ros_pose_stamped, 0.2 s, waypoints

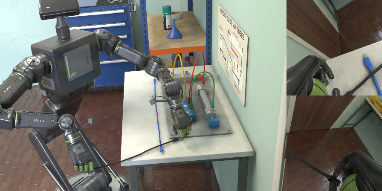R 435 -321 848, -8 2 -100, 95 -29 -8, 2, tips 19 34 107, 19 57 108, 7 45 63, -10 43 56, -22 42 51. L 616 78 855, -8 4 -100, -86 50 9, 11, tips 18 -28 107, 17 -66 108, 7 -44 74, -10 -41 66, -22 -39 60. Base. Camera 1440 -1067 1802, -59 67 -46, 77 63 -8
right_pose: {position: {x: 0.4345, y: -0.3207, z: 0.8479}, orientation: {x: -0.801, y: -0.597, z: 0.027, w: 0.031}}
right_gripper: {position: 0.0016}
right_thumb: {thumb_x: 0.0187, thumb_y: 0.0343, thumb_z: 0.1066}
right_index: {index_x: 0.0190, index_y: 0.0572, index_z: 0.1077}
right_middle: {middle_x: 0.0066, middle_y: 0.0446, middle_z: 0.0629}
right_ring: {ring_x: -0.0105, ring_y: 0.0432, ring_z: 0.0557}
right_little: {little_x: -0.0218, little_y: 0.0416, little_z: 0.0508}
left_pose: {position: {x: 0.6158, y: 0.0782, z: 0.8553}, orientation: {x: 0.499, y: -0.866, z: -0.037, w: 0.026}}
left_gripper: {position: 0.0111}
left_thumb: {thumb_x: 0.0178, thumb_y: -0.0285, thumb_z: 0.1065}
left_index: {index_x: 0.0174, index_y: -0.0656, index_z: 0.1079}
left_middle: {middle_x: 0.0066, middle_y: -0.0436, middle_z: 0.0742}
left_ring: {ring_x: -0.0098, ring_y: -0.0407, ring_z: 0.0664}
left_little: {little_x: -0.0215, little_y: -0.0388, little_z: 0.0595}
base: {forward: 0.0000, left: 0.0000, turn_left: 0.000}

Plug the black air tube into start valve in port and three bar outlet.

right_pose: {position: {x: 0.4345, y: -0.3207, z: 0.8479}, orientation: {x: -0.812, y: -0.583, z: 0.022, w: 0.030}}
right_gripper: {position: 0.0007}
right_thumb: {thumb_x: 0.0195, thumb_y: 0.0404, thumb_z: 0.1041}
right_index: {index_x: 0.0199, index_y: 0.0514, index_z: 0.1050}
right_middle: {middle_x: 0.0066, middle_y: 0.0446, middle_z: 0.0628}
right_ring: {ring_x: -0.0103, ring_y: 0.0427, ring_z: 0.0559}
right_little: {little_x: -0.0210, little_y: 0.0406, little_z: 0.0524}
left_pose: {position: {x: 0.6143, y: 0.0770, z: 0.8553}, orientation: {x: 0.499, y: -0.866, z: -0.038, w: 0.026}}
left_gripper: {position: 0.0110}
left_thumb: {thumb_x: 0.0177, thumb_y: -0.0278, thumb_z: 0.1065}
left_index: {index_x: 0.0174, index_y: -0.0654, index_z: 0.1078}
left_middle: {middle_x: 0.0066, middle_y: -0.0436, middle_z: 0.0743}
left_ring: {ring_x: -0.0100, ring_y: -0.0408, ring_z: 0.0661}
left_little: {little_x: -0.0213, little_y: -0.0388, little_z: 0.0596}
base: {forward: 0.0002, left: 0.0000, turn_left: -0.001}
